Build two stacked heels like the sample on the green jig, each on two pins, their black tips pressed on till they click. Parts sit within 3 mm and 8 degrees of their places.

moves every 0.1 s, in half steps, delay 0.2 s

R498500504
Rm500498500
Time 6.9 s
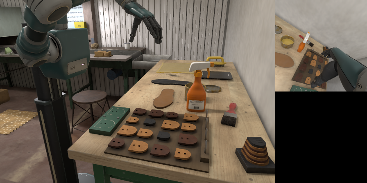C520 R507522453499600500590501457096t515488623i521606624m504606625r487607622l472604602e443488392

Ri498500500m500481499r500489501l500498501
Ri496500500m500456485r500458494l502476507
Ri495500500m502445462r502437467l506446496
Rm502460457r503451448l507440468
Ri498500500m502484470l505463455
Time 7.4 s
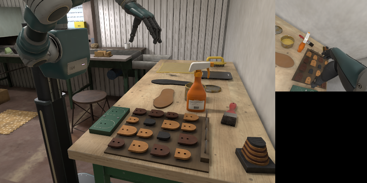C520 R507522453499600500590501457091t515488623i519605624m504583622r487589622l472597606e443488392

Rl501490466
Rm500499494l500500486
Ri500499500m500500495r500500495l500501494
R505506492500494500500t500506501i500494501
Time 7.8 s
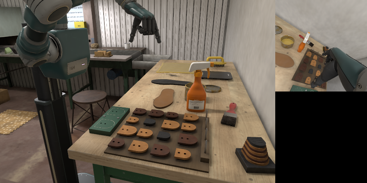C520 R507522453499600500590501457072t515488623i515605624m506544579r490540571l479538566e443488392

R514520475500486498500t500511501i500489501
R527538452500482498500t500512501i500486501
R535554433498480498500t500513500i500486500
R543562423498480500500t500512500i500487500
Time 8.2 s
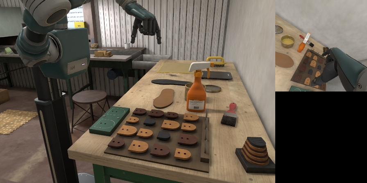C520 R508524451499600500592501461062t515494624i515598625m506544574r490540566l479539560e442490389

R544564419500478500500t500513500i500487500
R544564419500478500500t500513500i500488500
R544564417500480500500t500511500i500488500e470554466
R544564419498480498500t500509500i500488500
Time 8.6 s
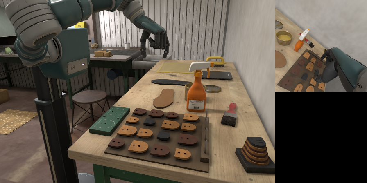C520 R516535436500600500597500474038t515510624i515580625m506544574r490540566l479539560e438502380

R544564419498478498500t500509500i500496500
R544566419498478500500t500509500i500496500
R544564417500480500500t501511498i501487497m500500499r500501499l500500499
R544562419500480498500t500501500i500498500m500500501r500501500
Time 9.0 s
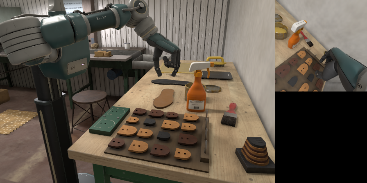C520 R526548419500600500599500489018t515522624i516567625m506544574r490540566l479539560e433513375

R544562419500478498500t500503499i500497499m500500501
R544562419498478498500t501518495i502486495m500500498r500500498l501500498
R544564419498478500500t499500501i499503501m500499500r500499500l501500500
R543564421498480500500t500504499i500497499m500500499r500500499e531536514
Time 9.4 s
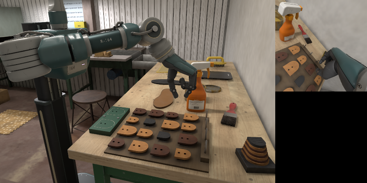C520 R535561402500600501600500504009t516529624i516562625m506544574r490541566l478539559e433522373

R541562425500480500500t499490503i498511503m500500501r500500501e542534521
R532556440500478498500l500500501
R521550458498478498500t500494501m500500501
R511534479498484498500
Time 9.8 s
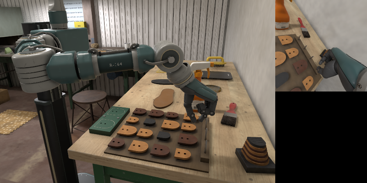C520 R545574385499600501598501518001t515535623i516558624m506544573r490540565l479539559e439530376

R504514494
hold
hold
hold
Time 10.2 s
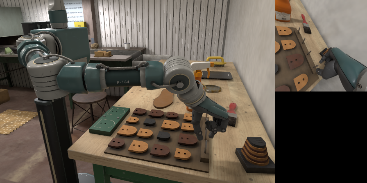C520 R548582379500600501596500529010t515529624i515564625m506544574r490540566l479539560e443535379

hold
R498496504
hold
hold
R498498504
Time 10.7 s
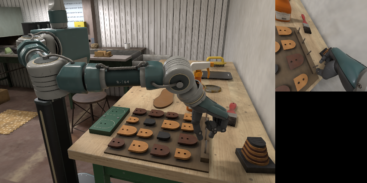C520 R548581379500600500596500529010t515529624i515564625m506544574r490540566l479539560e443535379

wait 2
R502510506t500503500i500497500
R506522506t500501500i500498500m500500499l500500499
R506532506t500502500i500498500m500499500l500501500
R502530504i500498500m500500499l500500499
R498520504r500500499
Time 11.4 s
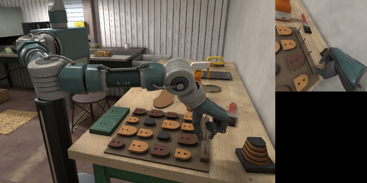C520 R549584379500600500596500529007t515531624i515563625m506544574r490540566l479539559e444536379

Ri500499500m500500501r499500500l500500501
Ri500501500m500500501l500500501
Rt500502500i501497500r500500501
Rt500504500i501495500
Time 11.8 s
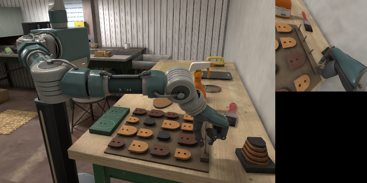C520 R549588380500600500596500529006t515531624i515561626m506543574r490540566l479539559e445538380

Rt500504500
Rt499504500i500494500
Rt499504500i500495500
Rt500504500i501495499
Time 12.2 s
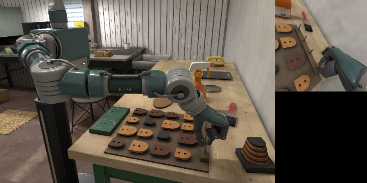C520 R549588380500600500596500529000t515535624i516557626m506543574r490540566l478539560e445538380

Rt500501500i500497499r500500499
Ri500498499m500500499l501500499
Rm500500498
Rt501501499r500500499
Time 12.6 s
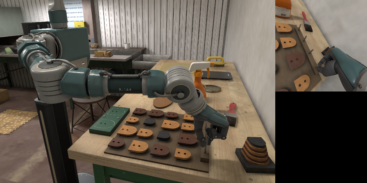C520 R549588380500600500596500529000t515536625i516554626m506543574r490540566l478539560e445538380

Rl500500499
hold
Ri500499500r500500499
hold
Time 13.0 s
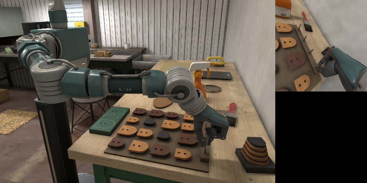C520 R549588380500600500596500529000t515536624i516554626m506544573r490540565l479539558e445538380

R498490502
R498476502
R498462504500492500500
R496456506500480500500
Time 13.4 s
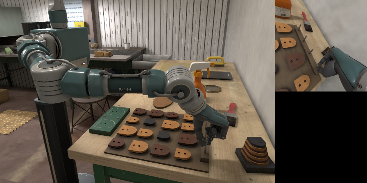C520 R549587380500600500596500529000t515536624i516554626m506543573r490540564l479539558e445538380

R483456515500470500500
R460458527500466500500t500502500i500498499
R433466541500464500500e452488469
R410476554500464500500
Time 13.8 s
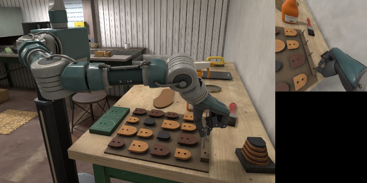C520 R547579381500600500591499542000t515536624i516554626m506543573r490540564l479539558e445535380

R398484561500466502500
R396486565500466502500
R396490565500466502500
R396490567500466502500e434504478
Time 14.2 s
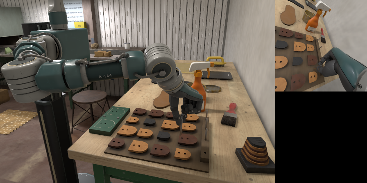C520 R529574391501600500578500563000t515536624i516554626m506543573r490540564l479539558e432534373

R396490565502466502500e432496481
R398490565502464502500
R396494565502464502500
R396492565500466502500
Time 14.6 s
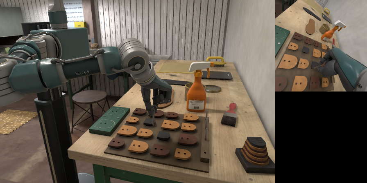C520 R509572403501600500561500579000t515536624i516554626m506543573r490540564l479539558e418534368

R396494565500466502500
R396498565500466502500
R396498565502472502500e442494496
R396500565
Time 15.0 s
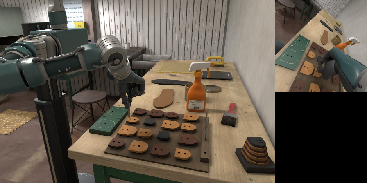C520 R488571415500600499540500592000t515536624i516554626m506543573r490540564l479539558e407534366

R402508561
R414522556
R439536540
R467542522
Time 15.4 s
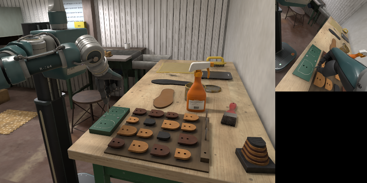C520 R468572427500600500531500595000t515536624i516554626m506543573r490540564l479539558e394533365

R489534509
R498518504500498500500
hold
hold
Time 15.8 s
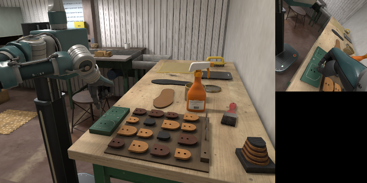C520 R462579431500600500532500595000t515536624i516554626m506543573r490540564l479539558e387535366

hold
R498508498
R496520494
R496524494
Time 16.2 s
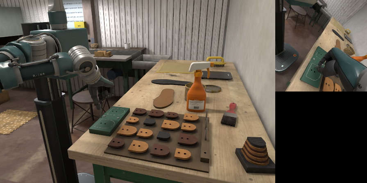C520 R462579431500600500531500595000t515536624i516554626m506543573r490540564l479539558e388535366

R498522498
R498518500
R498518502
R496518504
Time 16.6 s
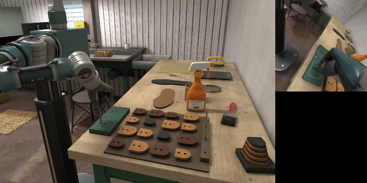C520 R461584429500600500531500595000t515536624i516554626m506543573r490540564l479539558e386536366

R496518504
R496514504
hold
hold
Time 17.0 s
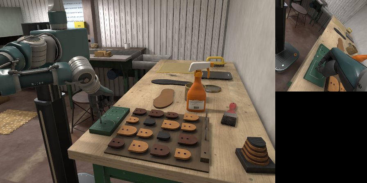C520 R461588430500600500531500595000t515536624i516554626m506543573r490540564l479539558e386537366

hold
R500498502
R502498502t500501500i500499500
hold
R500500502t500499500i500501500
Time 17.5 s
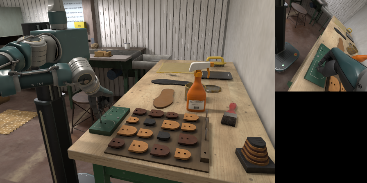C520 R461588430500600500531500595000t515536624i516554626m506543573r490540564l479539558e385537366

hold
Rt500498500i500502500
Rt500497500i499503500
Rt500495500i499507500m500500501r500500501
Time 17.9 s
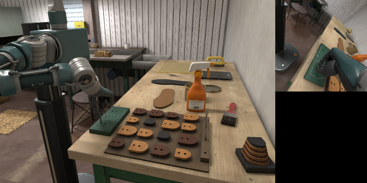C520 R461588429500600500531500595000t515535625i516555626m506543573r490540564l479539558e386537366

Rt500497500l500500501
Rm500500501r500500501
Rr500500501l500500501
R500494504i500501500
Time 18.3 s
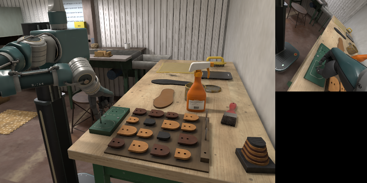C520 R461588429500600500531500595006t515531625i515561626m506544574r490540565l479539559e386537366

R500476504
R508456499500502500500t500499500i499502500
R539458487500512500500t500498500i499503500e522486496
R576472475500524500500i500503500
